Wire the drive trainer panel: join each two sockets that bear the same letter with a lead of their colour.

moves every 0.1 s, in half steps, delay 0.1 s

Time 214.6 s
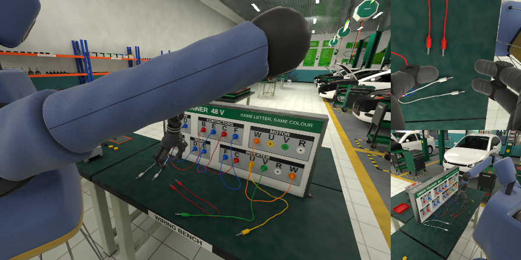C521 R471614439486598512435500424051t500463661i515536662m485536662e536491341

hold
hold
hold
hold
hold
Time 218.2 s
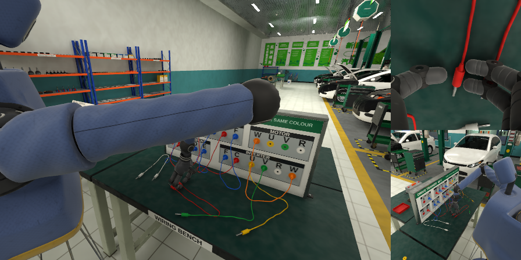C521 R484661460487598512434500425022t500477658i515522660m485522660e539523365

R501506504t500503500i500495500m500495500
R500508502t500503500i500496501m500495500
Rt500503500i500497501m500495500
R500506500500500500500t500503500i500497502m500495500
Rt500499500i500502502m500499500
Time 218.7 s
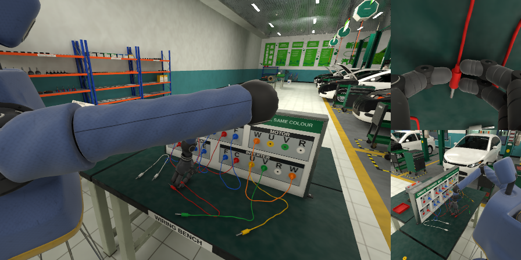C521 R485661461487598512434500425009t500483659i515514658m485514660e539524366

Rt500507496i500496499m500494496
Rt500514491i500490496m500488493
Rt500519488i500486494m500484491
hold
R498494500m500484491
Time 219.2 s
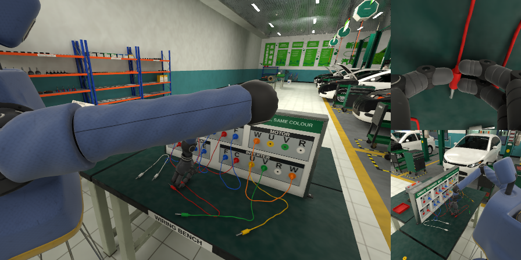C521 R485662461487598512434500425005t500485658i515512657m485513660e539524366

R500482500
R500470502t500517489
R498460502500502498500t500514492i500490496m500487494
R495446507t500513492i500491496e494464499
R491432515500506500500e492456500
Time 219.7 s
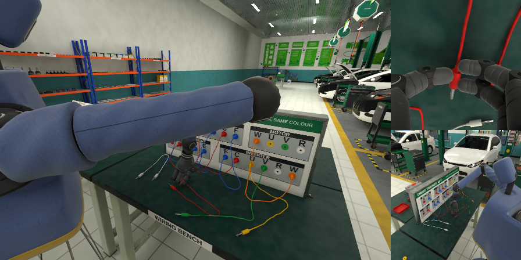C521 R485656461487598512434501425005t500485658i515512658m485513660e539521364

R485412524498514500500t500514492i500490495
R478396530498524498500
R468386539501534496500t500515491i500489495m500486493e478438516
R461384543501540496500t500517490i500488494m500484492e470434529
R450388549499542496500t500518488i500486493m500483491e463436544
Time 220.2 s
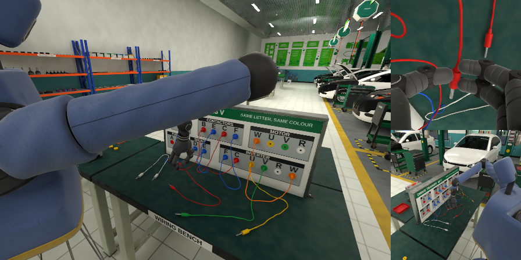C521 R481632468491599514421502438005t500485658i515512659m485513660e535505366

R438394555499542496500t500520487i500485492m500482490e456440557
R425408559499542496500e447446571
R413424560499544496500e439452584
R401456558499542496500e434470597
R398488553499540496500e432492605
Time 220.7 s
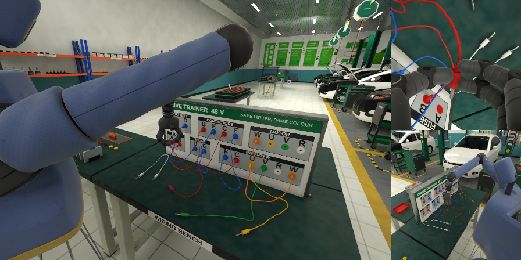C521 R464606482501599516403505474004t500485659i515512659m485513661e521489384

R401530550499542496500e433518611
R407562549498542498500e429534614
R428586555498542498500e418524608
R455596562499542496500e421536599
R485590577499540496500e440562586
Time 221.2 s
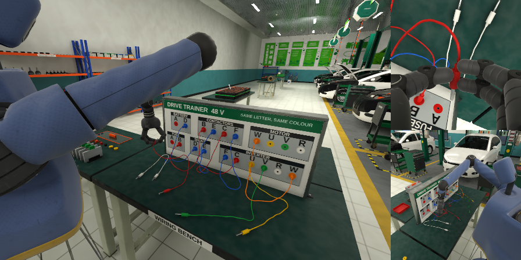C521 R439616497510599511401508514004t500485659i515511659m485513661e500491414

R513578588500536498500e455572571
R537556593500526498500e463556552
R546534589502514498500
R542514576502506498500
R535504558
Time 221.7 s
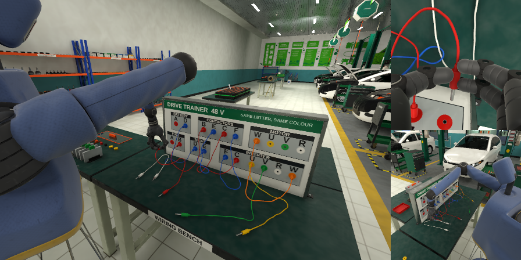C521 R443635520514599506409511541004t500485659i515511659m485513661e486505432

R525498538
R518498522
R508498510t500519487i500486492
Rt500516490i500489494m500484492
Rt500515490i500490494m500485492
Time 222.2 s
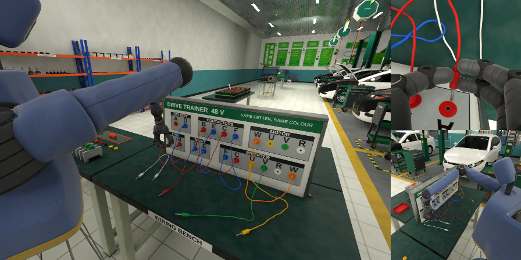C521 R449636530515599506410511541004t500485659i515511660m485513661e483508436

hold
hold
hold
R500496498
R501496496
hold
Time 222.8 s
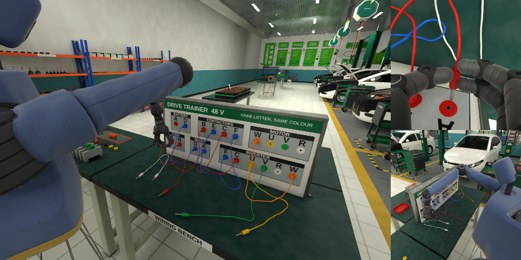C521 R449636530515599506410511541004t500485659i515511660m485513661e483508435

hold
hold
R503498507500504500500
R507500516500506502500
R510500520500506502500
R512498523
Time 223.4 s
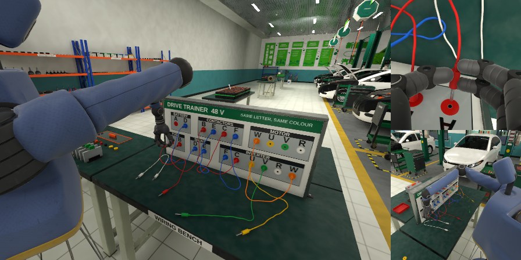C521 R450636532514599506410510543004t500485659i515511660m485513661e483509436

R511500518
R507502514
R506500509
R505496507
R503496505
